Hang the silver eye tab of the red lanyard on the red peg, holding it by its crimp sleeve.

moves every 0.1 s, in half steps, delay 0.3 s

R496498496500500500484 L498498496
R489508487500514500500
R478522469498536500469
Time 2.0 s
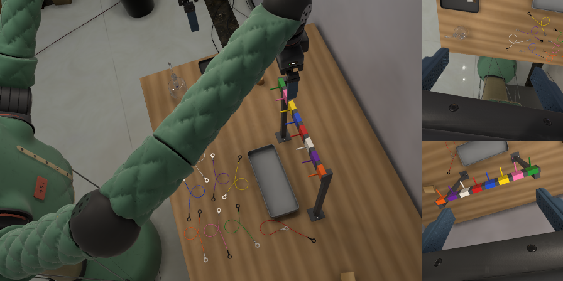C562 R515698392500600500482500598110e428663300 L460698448500600500518500402110e355664516

R465542450498554498500
R455558436498564498484e483488441
R450572427498570500500e479486437
R450574427498570500484e490506430
R452578428498570500500e500522430
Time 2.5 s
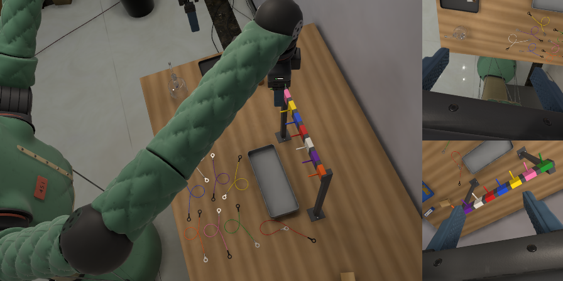C562 R509707384501600498517502599062e424660288 L460698448500600500518500402110e355664516

R458584430498570500483e510536427
R460584434498570500500e514542431 L500496498
R460586434498570500484e518552431 L498496498
R465588436498570500500e515550439
R467590438496570500500e519556441
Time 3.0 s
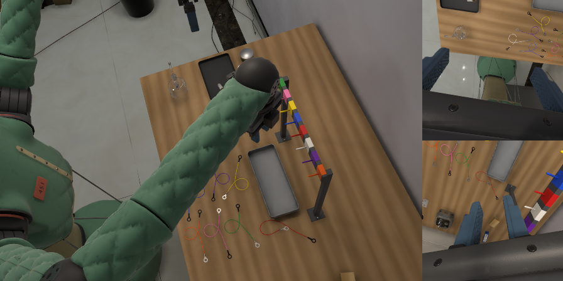C562 R498726368499600496568503573029e421661271 L460698448500600500518500402110e355664516

R471592441496570500500e525566445
R475598443498572500500e523566449
R483598449498570500500e524568455
R487600453498568500500e528576458
R494602456496568500500e530584462
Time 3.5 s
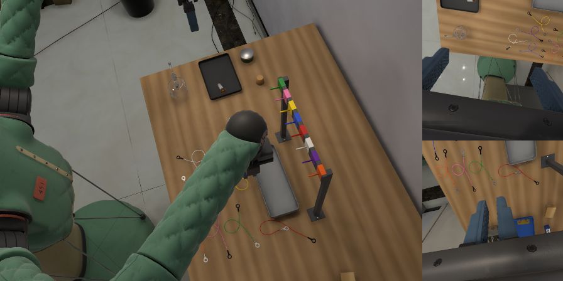C562 R490751352497600495598504518013e422673251 L460698448500600500518500402110e355664516

R498604458496570498500e527570475
R504604466496570498500e529572482
R510604471498570498500e531572488
R519610475498570500500e534572498
R529606480498570500500e538582504
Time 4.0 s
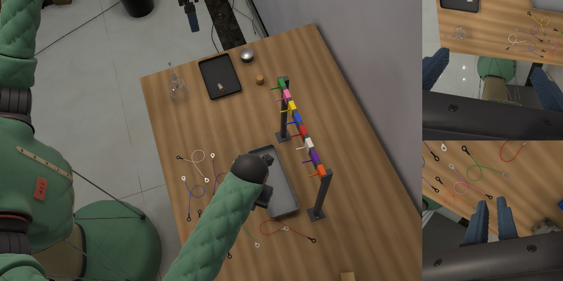C562 R488779340494600495590503456013e426691239 L460698447500600500518500402110e355664516

R538602490496570498500
R546602494496570498500
R550588501498560498500e542560536
R548570507500546498500e538572528
R540554508500530498500e534562530
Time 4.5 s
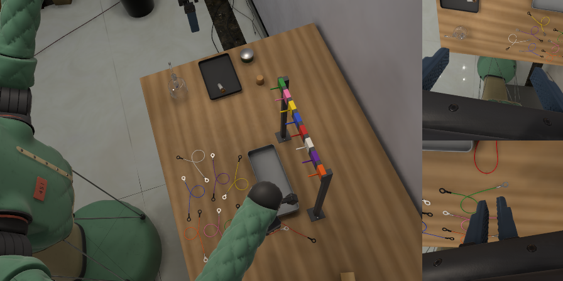C562 R496807335492600497546501411013e433709236 L460698447500600500518500402110e355664516

R532536506
R520516507500502498500
R508506504
hold
hold
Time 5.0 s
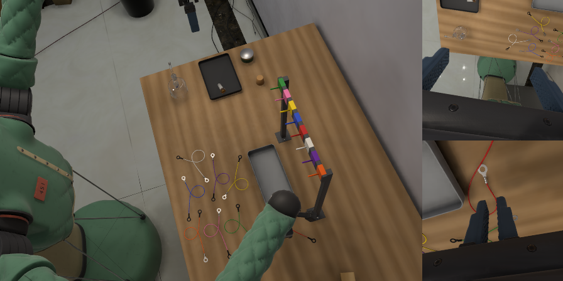C562 R508823336491600499518500402013e440721242 L460698447500600500518500402110e355664516

hold
hold
R498496500
R496494500
hold
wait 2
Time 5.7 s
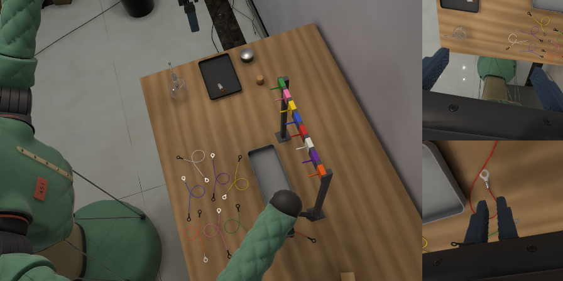C562 R508824337492600498518500402013e441722243 L460698447500600500518500402110e355664516

R500498500
R504512502
R506526506
R506538506500498500500
R504538504
R500532502
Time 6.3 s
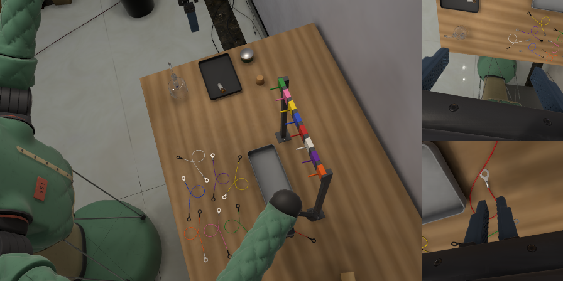C562 R508824337492600499518500402013e441722243 L460698447500600500518500402110e355664516

R498516500
hold
hold
R498498500500498500487
hold
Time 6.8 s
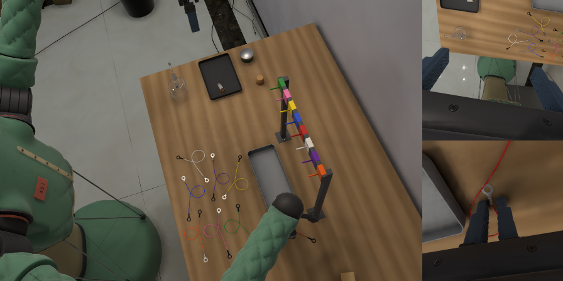C562 R510833338492600498519500402013e444727246 L460698447500600500518500402110e355664516

R498498500500500500500
hold
R498496500500502500500
R498494496500510500500
R498490492500522500500
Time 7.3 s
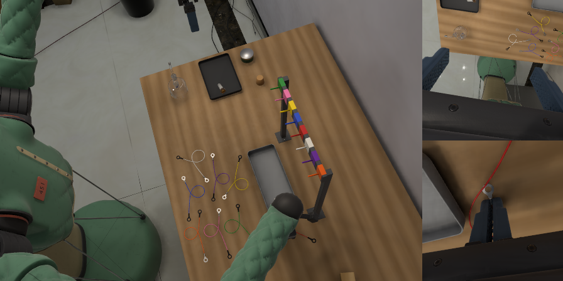C562 R509834338492600498519500402004e444727246 L460698448500600500518500402110e355664516

R495484488500530500500
R491474486500536498500
R487454483500538498500e489478489
R483436483500538500500e485468485
R479422483500534502500
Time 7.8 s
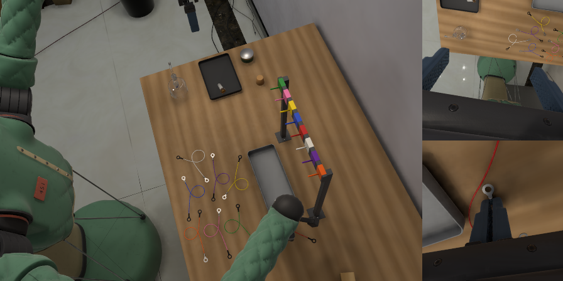C562 R509832336491600500506500400004e443726244 L460698447500600500518500402110e355664516

R479426487500526502500
R487450491500516500500
R494480498
hold
hold
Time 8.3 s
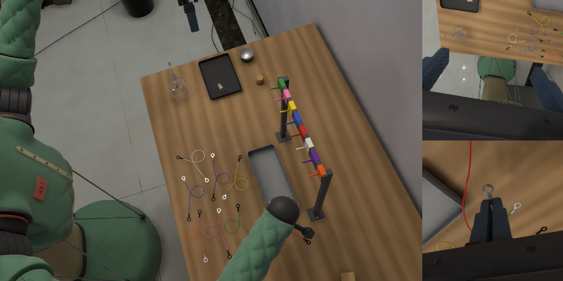C562 R505817332492600503475500403004e437717237 L460698447500600500518500402110e355664516

hold
hold
R497476514503500488500
R498456530507502476500
R498440544510504469500
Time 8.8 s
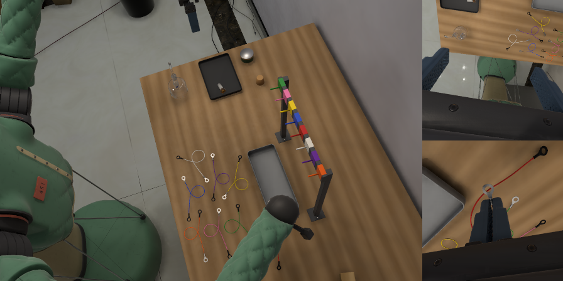C562 R505815332492600502473500404004e436717236 L460698447500600500518500402110e355664516

R501432550512504465500e492468506
R501428552512502465500 L498498500
R501426554512502465500
R501428552512502465500
R501428552512502463500
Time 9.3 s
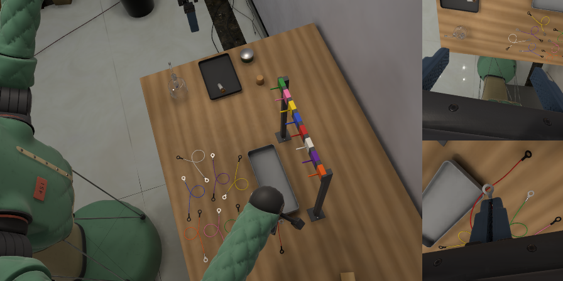C562 R505805340512599509472512405004e433710234 L460698447500600500518500402110e355664516

R501426552512504463500e499470518
R501428550512504465500e501472522
R501424552512502465500e503476522
R503426552512502465500e507486522
R505426552512502463500e509486526
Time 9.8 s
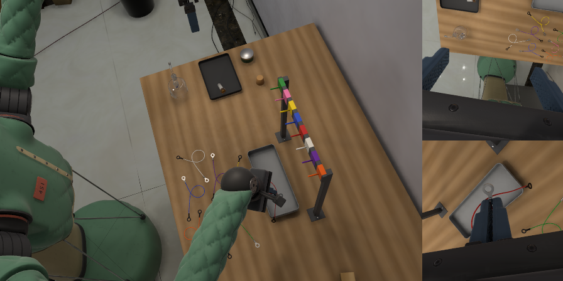C562 R506786354543589518476530408004e429701234 L460698447500600500518500402110e355664516

R505426552512502463500
R507424552512502465500
R509426552514504465500e520502531
R511436548514502463500e524508533
R512448539512502463500e526518529
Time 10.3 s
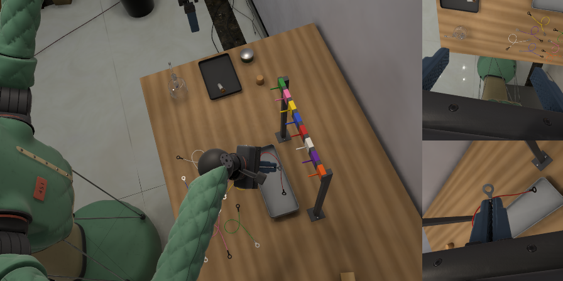C562 R507765369570566526488547413004e429695239 L460698447500600500518500402110e355664516

R517462527510502469500e525524525
R519476519509502477500
R511488509505500488500
R502496502502500494500
hold
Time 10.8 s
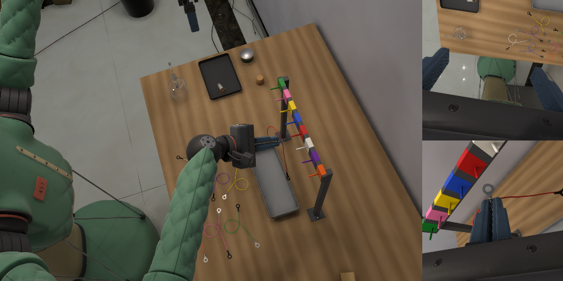C562 R512752379587540530501558418004e434697245 L460698448500600500518500402110e355664516

hold
hold
hold
hold
hold
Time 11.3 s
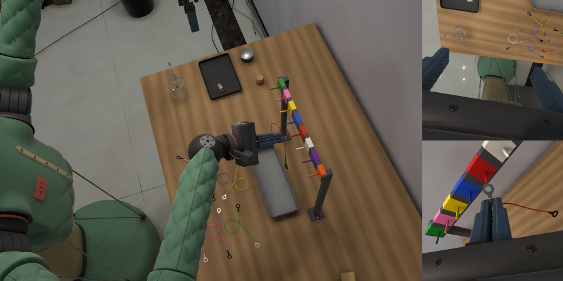C562 R513751380588536530504559419004e434699245 L460698447500600500518500402110e355664516

hold
hold
hold
hold
hold
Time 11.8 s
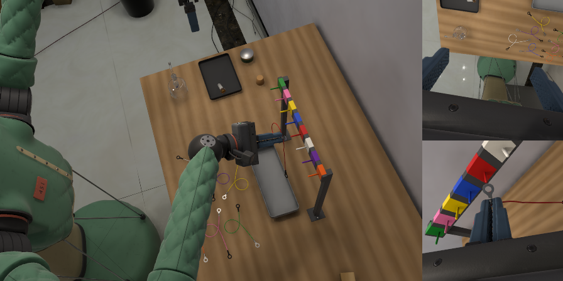C562 R513751380588536530504559419004e434699245 L460698448500600500518500402110e355664516

hold
hold
hold
hold
hold
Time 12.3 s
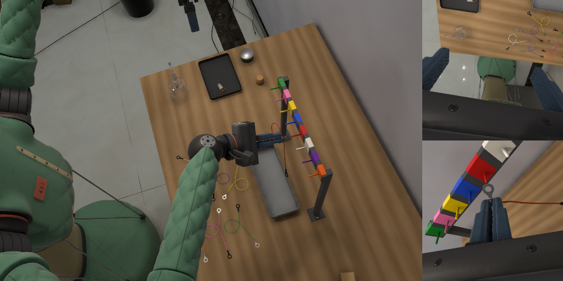C562 R513751380588536530504559419004e434699245 L460698448500600500518500402110e355664516

hold
hold
hold
hold
hold
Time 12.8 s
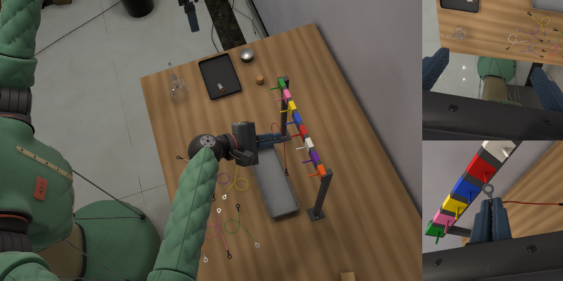C562 R513751380588536530504559419004e434699245 L460698448500600500518500402110e355664516

hold
hold
hold
hold
hold
